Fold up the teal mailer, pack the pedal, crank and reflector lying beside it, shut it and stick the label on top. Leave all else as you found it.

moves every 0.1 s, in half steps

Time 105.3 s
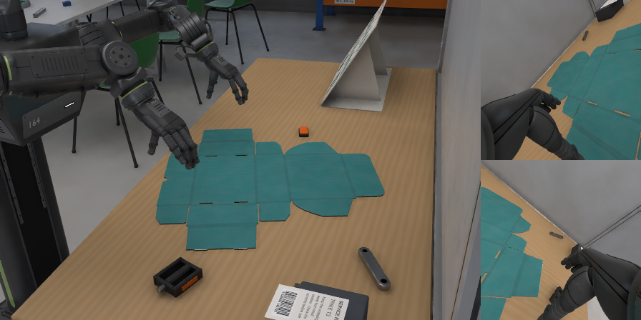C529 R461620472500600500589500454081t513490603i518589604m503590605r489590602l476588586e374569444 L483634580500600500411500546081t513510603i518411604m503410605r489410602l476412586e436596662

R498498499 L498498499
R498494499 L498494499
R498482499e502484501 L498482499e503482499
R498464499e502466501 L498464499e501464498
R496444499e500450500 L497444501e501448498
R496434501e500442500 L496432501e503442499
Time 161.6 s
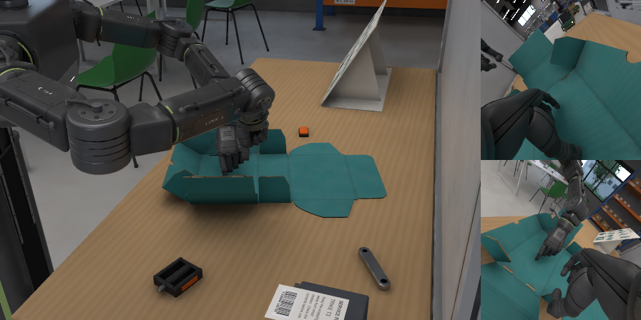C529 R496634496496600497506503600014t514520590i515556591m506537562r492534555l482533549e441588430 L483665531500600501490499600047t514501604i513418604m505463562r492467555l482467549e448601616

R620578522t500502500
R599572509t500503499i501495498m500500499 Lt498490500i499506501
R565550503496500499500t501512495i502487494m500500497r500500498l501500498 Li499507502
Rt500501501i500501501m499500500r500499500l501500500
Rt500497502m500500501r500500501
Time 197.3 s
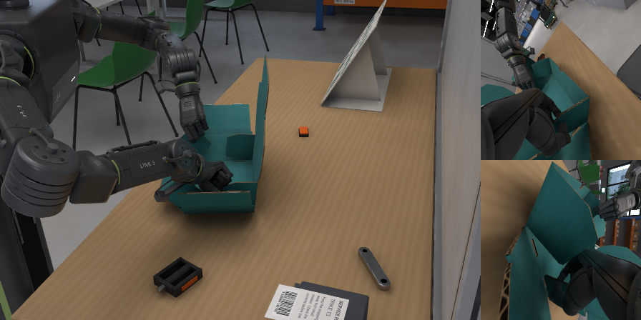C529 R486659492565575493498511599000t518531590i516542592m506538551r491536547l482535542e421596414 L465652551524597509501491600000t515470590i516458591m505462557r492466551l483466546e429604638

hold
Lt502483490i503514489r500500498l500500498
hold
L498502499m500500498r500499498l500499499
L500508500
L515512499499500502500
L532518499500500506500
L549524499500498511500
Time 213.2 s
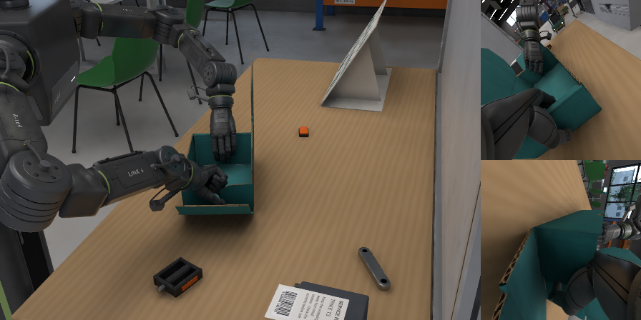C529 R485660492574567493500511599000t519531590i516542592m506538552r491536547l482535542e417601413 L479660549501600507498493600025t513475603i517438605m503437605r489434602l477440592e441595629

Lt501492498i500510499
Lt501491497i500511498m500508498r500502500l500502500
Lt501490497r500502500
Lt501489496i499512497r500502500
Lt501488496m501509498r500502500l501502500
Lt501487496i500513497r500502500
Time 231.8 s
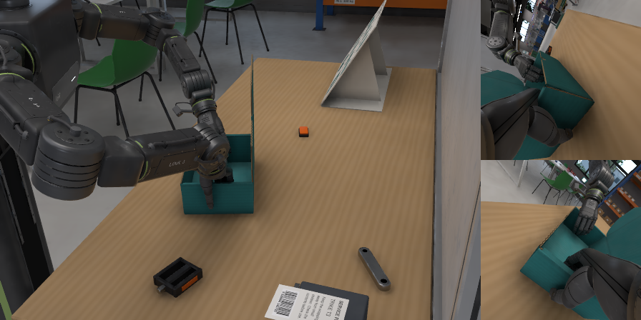C529 R476660492499600493510507599023t513526603i518561605m503562606r490567602l477559592e430592420 L478663549536593495499506600017t513476605i517446605m503446605r489445602l477443592e432599637

Rt502516495i499488498m500492498l500499500
Rt502516494i499487497r500497500
Rt502518494m500491498r500497500
hold
Rt502520492i500486496m501491497r500497499l500498500
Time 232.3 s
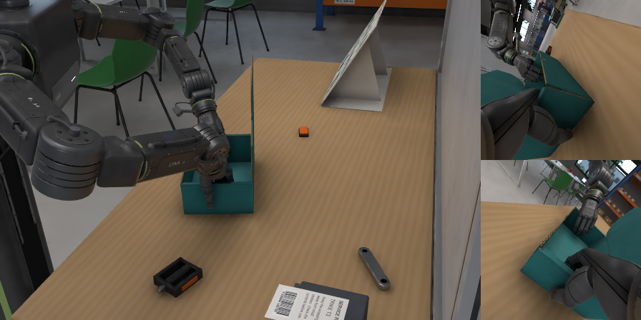C529 R476660492499600493510507599022t513526604i517560606m503562606r490563602l477559592e430592419 L478663549536593495499506600017t513476605i517446605m503446605r489445602l477443592e432599637

Rt503522491i500484496m501490497r500496499
hold
Rt503523490m500490497l500498500
Rt503524489i499485495m500491497l500498500
Rt503524489i499485495m500491497r500497500l500497500
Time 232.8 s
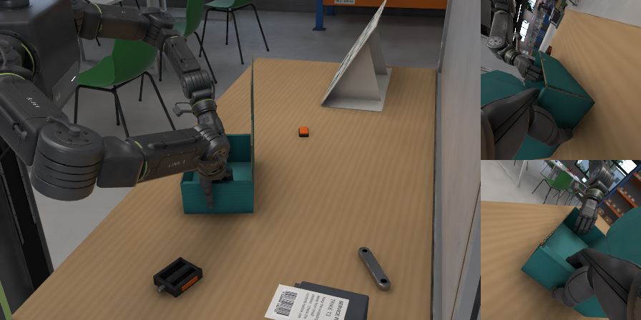C529 R476660492499600493510507599015t514529603i518556605m504558605r490559601l477557592e430592419 L478663549536593495499506600017t513476605i517446605m503446605r489445602l477443592e432599637

Rt503524489i499485495
Rt503524489i499485496m500492498r500497500l501497499 Lt500500499
Rt502523489i499485495m500492498r500497500l501496499 Lt500499499
Rt502523488i499486495m500493498r500497500l500498500 Lt501497499
Rt503524487i499484494m500492497r500497500 Lt501496499
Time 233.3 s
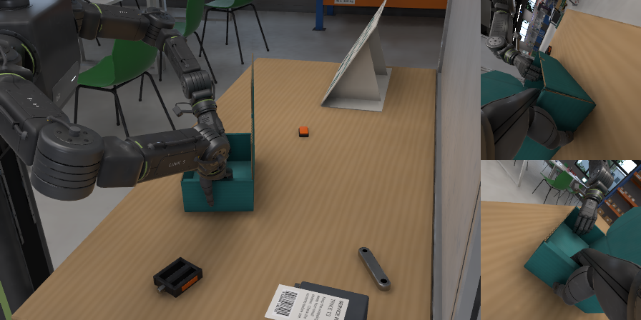C529 R476660492499600493510507599005t513535601i517551604m503553604r490555601l477554592e430592419 L478663549536593495499506600021t512479605i517446605m503446605r489445602l477443592e432599637

Rt504525486m500492497r500497499 Lt501495499
Rt504526485i500483493m501491497r500497499l500497499
Rt504528484i500482493m501491497r500497499 Lt501494499
Rt504529483m501491497 L498498499
Rt505530481i500482492m500491496l501498500 Lt501493499
Rt504524487i502485494m500493497r500498500l501499500
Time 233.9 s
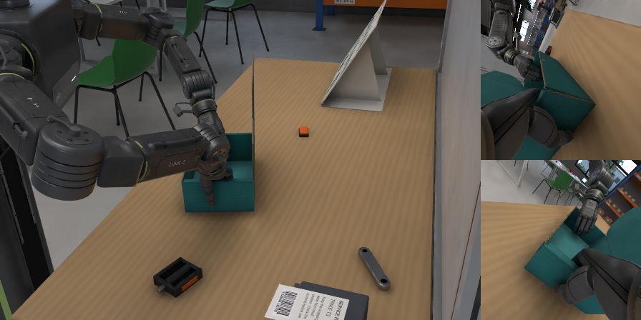C529 R476660492499600493510507599004t512534602i513550604m503552604r490553601l476553592e430592419 L478663550536593495499506600020t512478605i517446605m503446605r489445602l477443592e432599637

Rt504519491i504488496m500495498r500499500 Lt502493499
R498500499501500492500t503515494i504490497m501496499 Lt502493499
R494500498504498478500t502512495i502493497m500497499l500499500 Lt502492498
R491502497506496466500t501511496i500494498
R489504496507496458500t501509496i500496498m500498499r500500501
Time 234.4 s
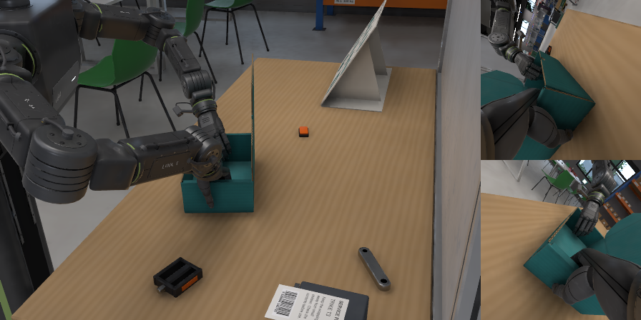C529 R476661492508600494509505599005t513533603i518550605m503552605r490553601l477553592e427593418 L478663550536593495499506600018t513477604i517446605m503446605r489445602l477443592e432599637

R491508497510498455500t500508497i500496499
R490512498513500454500r500499500 Lt501493499
R492516499512500462500i500496499r500498499
R494522500507500475500t501507498i499497499m500498499
R496526501m500499500
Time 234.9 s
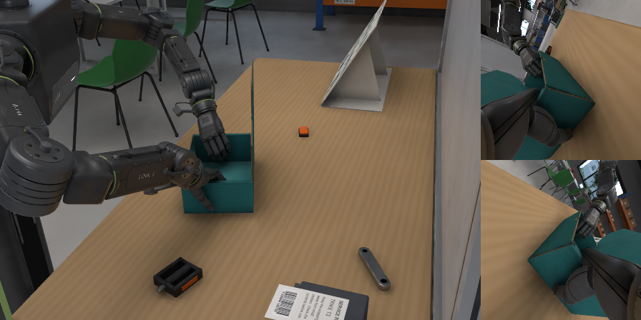C529 R476662492534594501508496600006t512533603i518550605m503552604r489553602l476553592e420594413 L478663550536593495499505600017t513476605i517446605m503446605r489445602l477443592e432599637

R496530501
R496534499
R497538497i500496499m500498499 Lt500494498
R499538497i500497499
hold
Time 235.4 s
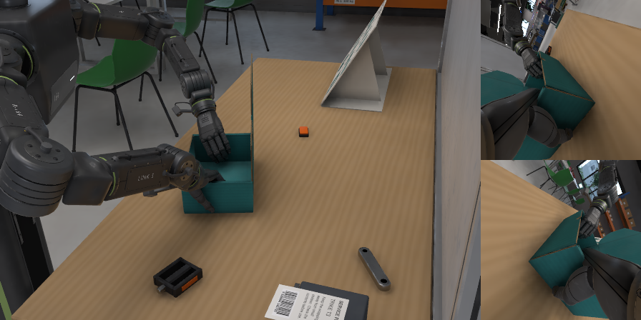C529 R476663492535594502509495599006t511530604i517548604m503550604r490552601l477552592e420595413 L478663550536593495499506600017t513476604i517446605m503446605r489445602l477443592e432599637

R501500498500500500500
hold
hold
R501502498
Rt502509497
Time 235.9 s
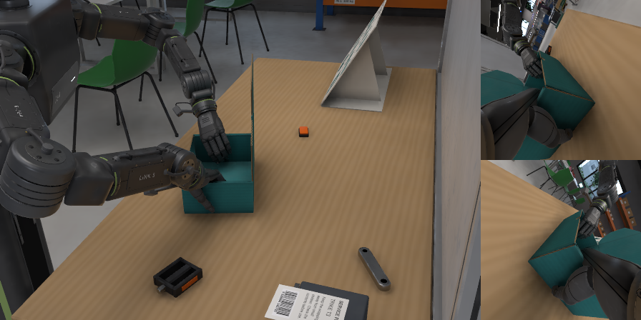C529 R476663492534594501509495599006t511530604i517548604m503550604r490552601l477552592e420595413 L478663550536593495499505600017t513476604i517446605m503446605r489445602l477443592e432599637

Rt501508497 Lt500496499i500498500m500498500r500499500l500499500
Rt501503499i500499500 Lt500503499i500492500m500492500r500493500l500493500
Rt500499500i500501500m500501500 Lt500510499i500487500m500487500r500489500l500488500
Rt500499500r500501500l500501500 Lt500515500i500487500m500487500r500489500l501490500
Rt500499500i500502500m500502500r500503500l500503500 Lr500492500l501493500
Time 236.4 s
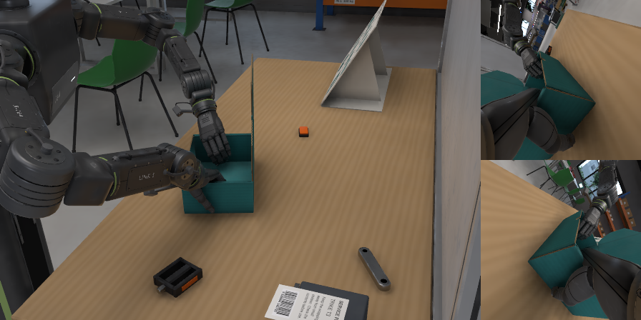C529 R476663492535594501509495599009t511528604i517549604m503551604r490552601l477553592e420595413 L478663549536593495499506600042t513487604i518432605m503432605r489433602l477431592e432599637

Rt500498500i500503500m500503500r500504500l500504500 Lr500495500l500496500
Rt500495500i500505500m500505500r500505500l500506500
Rt501488500i500512501m500511501r500510501l500510500
Rt501484500i500517501m500515501r500512501l500512500
Rt501481501i500519501m500518501r500514501l500516500
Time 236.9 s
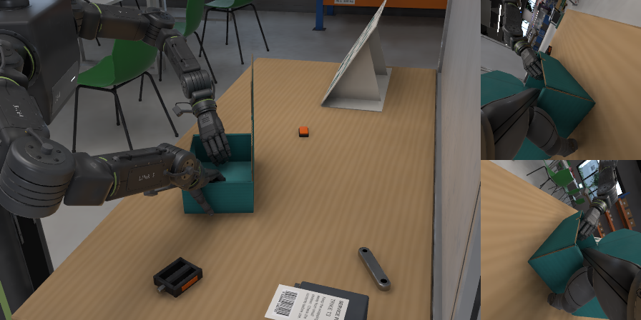C529 R476663492535594502509495599038t512515604i517565605m503565605r489565602l476566592e420595413 L478663549536593495499506600049t513491604i518430605m503430605r489430602l477428592e432599637

Rt501481500i500519500m500518500r500516500l501515498
Rt501482500i500517500m500517500r500516499l501513496
Ri500510500r500512499l500508496
Rm500505500r500507500
Rt500499500r500503500l499505498
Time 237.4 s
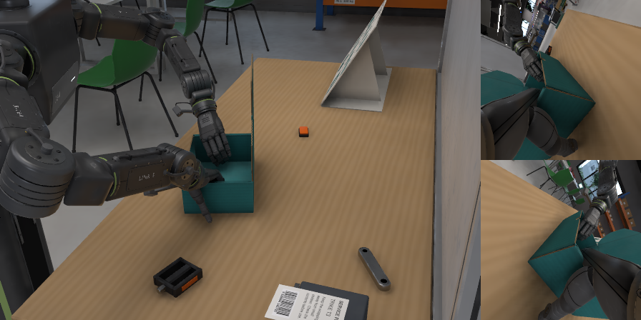C529 R476663492535594502509495599078t513494604i518585605m503585605r489585602l477581589e420595413 L478663549536593495499506600049t513491604i518430605m503430605r489430602l477428592e432599637

R504492501499498502500l499504498 L501490504501500503500
R508476503498496506500 L504478508504502508500
R509448503498494512500l500502499 L505456508505502515500
R507420505498496518500 L506434507506502517500
R503396503497496520500 L505414504506502519500
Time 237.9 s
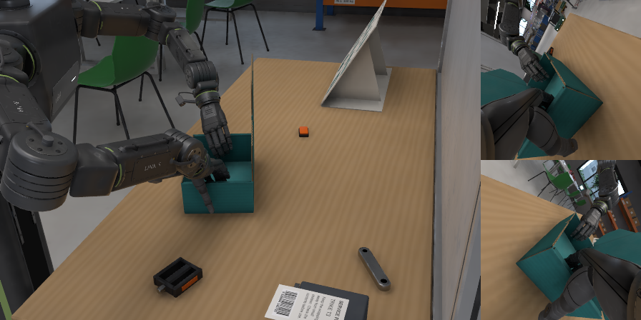C529 R477655493529596501507497600078t513494604i518585606m503585605r489585602l477584588e421592413 L479656551529596497500503600049t513491604i518430605m503430605r489430602l477428592e434595637

R500386500498500523500 L501402503505500521500
R497388486503514520500 L500398513501496520500
R492398469511532517500e467458475 L497396526498490516500
R487424448517554513500e437462462 L492412552495480513500
R482456434517572511500 L484430577494470511500
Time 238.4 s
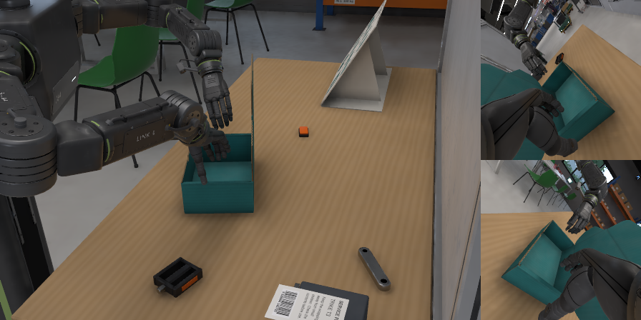C529 R476636488517598502525493597078t513494604i518585606m503585605r489585602l477584588e418584410 L479638556518598499493503600049t513491604i518430605m503430605r489430602l477428592e433586640

R479482424518584509500 L486458603493458508500
R478498422518590509500 L493482619493448506500
R478504420518592509500 L514498618493438506500e415484552
R478508420518592509500 L539506608495432509500
R478508420518592509500 L572510584495426509500
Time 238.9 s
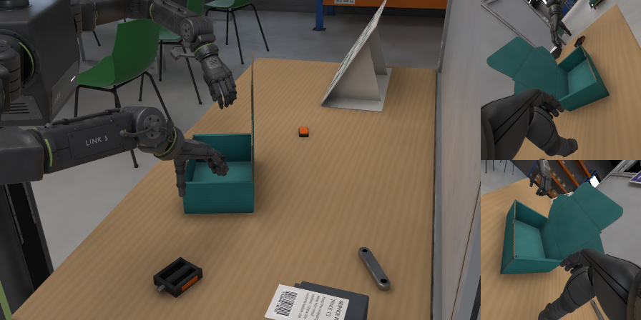C529 R472636472513599505576487564078t513494604i518585606m503585605r489585602l477584588e399582403 L480635577513599500457506590049t513491604i518430605m503430605r489430602l477428592e416582652

R479508418517592511500 L601510560495422509500
R479506418517592511500 L624510539495422507500
R479506418518592509500 L637510527495422507500
R479508418516592508500 L642510520495422507500
R479508418516594508500 L642510518496420505500e587508436
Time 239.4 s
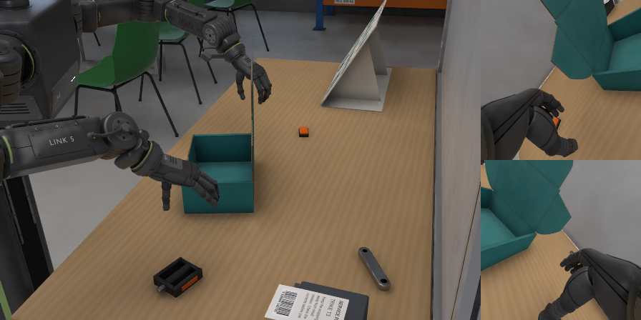C529 R468637456511599509599488506078t513494604i518585606m503585605r489585602l477584588e387579401 L505637585506600501417504556049t513491604i518430605m503430605r489430602l477428592e425584647

R477508417516594510500 L643508516496420505500
R477508417517594511500 L643508516496422505500
R477508417517592511500 L643508516498422506500
R478508420516590510500 L641508515498424506500
R482506438512570509500 L607506511499440504500
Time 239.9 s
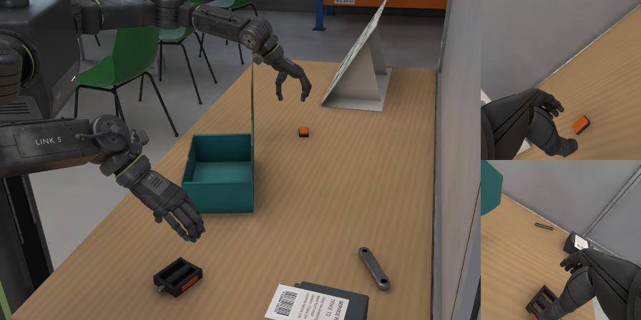C529 R465639442512598513587496451078t513494604i518585606m503585605r489585602l477584588e382578400 L530639589500600500401500512049t513491604i518430605m503430605r489430602l477428592e442585630

R488504464507544505500 L564504504
hold
L506498500501494496500
hold
hold
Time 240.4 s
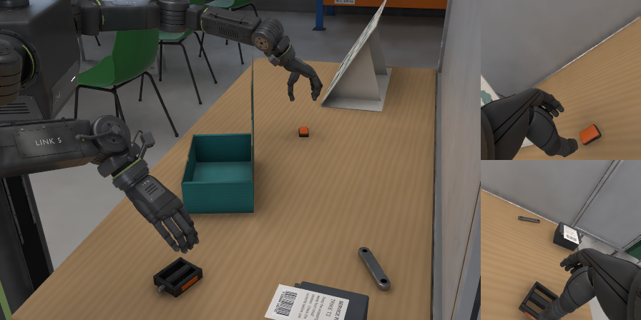C529 R464639437512598514576500435078t513494604i518585606m503585605r489585602l477584588e382577400 L538639589500600500400500496049t513491604i518430605m503430605r489430602l477428592e447586623

hold
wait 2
R498498499
R496500499 L497500503
hold
hold
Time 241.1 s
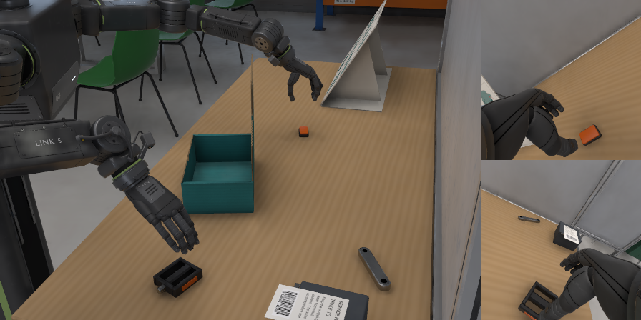C529 R464639437512598514576500435078t513494604i518585606m503585605r489585602l477584588e382577400 L538640589500600500400500495049t513491604i518430605m503430605r489430602l477428592e447586623

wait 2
Lt500501500i500498500m500502500
Lt500506501i499492501m501516493r500508499l500502500
Lt500513501i497486500m501529477r501526486l503522497
Lt500516499i496485498m502528464r502535466l506538481
Lt500512498i498489498m500516470r502524461l505533463
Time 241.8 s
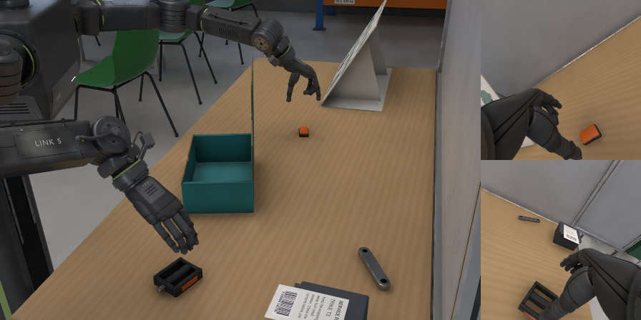C529 R463639437512598514576500435078t513494604i518585606m503585605r489585602l477584588e381577400 L538640589500600500400500496052t513501605i516419606m505454589r490450594l479443591e447586623

Lt500507498i498494498m500503483r501509470l502515463
Lm501501493
Li499500500m501500496l500499495
Li499500500r500500498l500500498
hold
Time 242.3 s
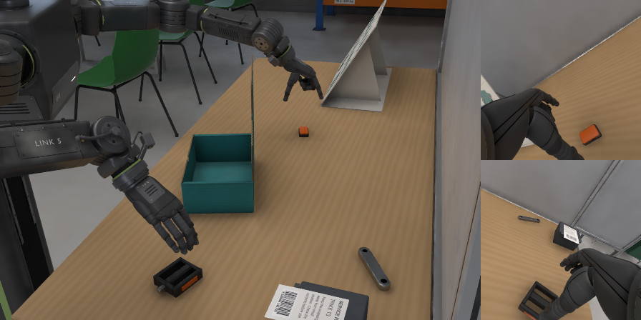C529 R464639437512598514576500435078t513494604i518585606m503585605r489585602l477584588e381577400 L538640589500600500400500496061t513511603i513411604m505463563r491466556l482468551e447586623

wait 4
L497500501t500498501i500502501
R497506501 L497508501t500489502i500511502
R497516501 L497518501500502500500t500484501i500516501
R497524501 L498526499500504500500i500513500
R497526501499500502500 L498528499t500491500i500508500
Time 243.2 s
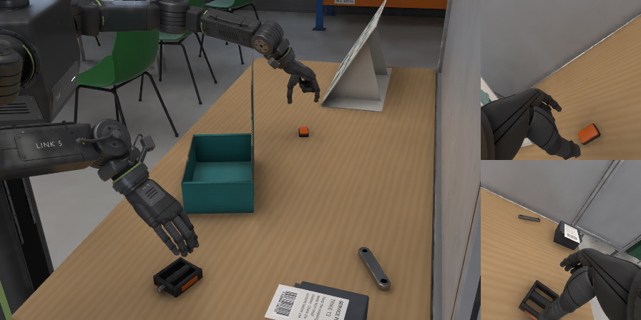C529 R463641437512598514576500435078t513494604i518585606m503585605r489585602l477584588e382578400 L538641589500600500400500496042t513498605i513425605m506463563r491466556l482468550e447587623

R497526501 L498530499500504500500t500496500i500504500
R497528501 L497528501t500494500i500505500
R497528501 L497530501500504500500t501486499i501513499m500500498r500500498l501499498e503508492
R497528501498500499500 L499530502500504500500t500498500i500503500m500500499r500500499l501500500
R497526501 L499530502t500503500i500496500r500500501
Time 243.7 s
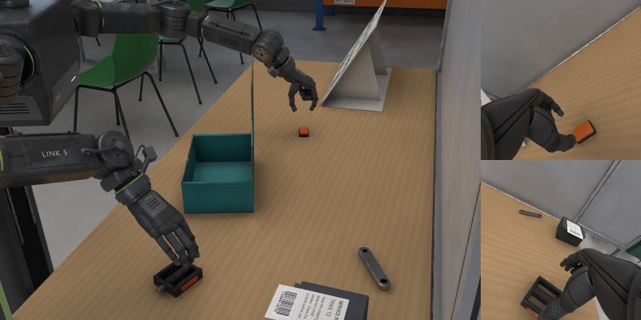C529 R463647437511598514576500435078t513494604i518585606m503585605r489585602l477584588e384579400 L538648589500600500400500499022t513484604i513438605m506463561r491466554l482467549e448590622

R497526501 L498528499498504499500m500500501r500500501l500500501
R497518501 L498520499
hold
L497504501
hold
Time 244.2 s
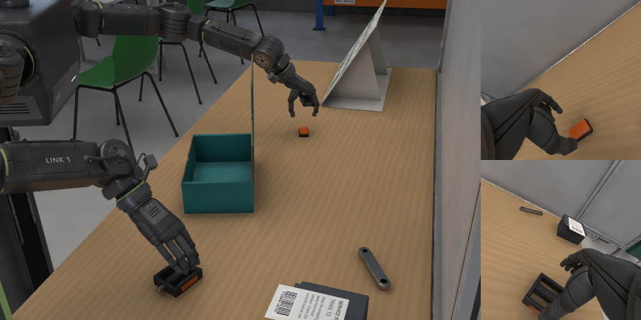C529 R463651437511598513576500435078t513494604i518585606m503585605r489585602l477584588e385580401 L538652589500600499400500501031t513490605i513431605m506463562r492466556l482467550e448591621

hold
hold
R497514501 L497514503
R499528502499498502500 L497528503502498501500
R499540502 L495538502
R499542502 L497542503
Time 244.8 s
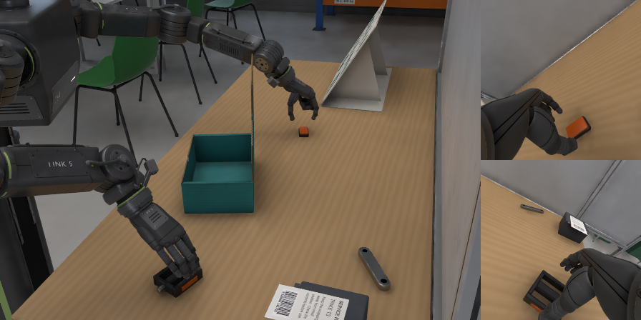C529 R463653437511599513577500436078t513494604i518585606m503585605r489585602l477584588e387581401 L538654589500600500400500500031t513490605i513431605m506463562r492466556l482467550e448593620

R497542501500498500500 L497542503500498500500
R497540501 L497540503
R497536501 L497536501
R497530501 L497530501
R497520501 L497520501
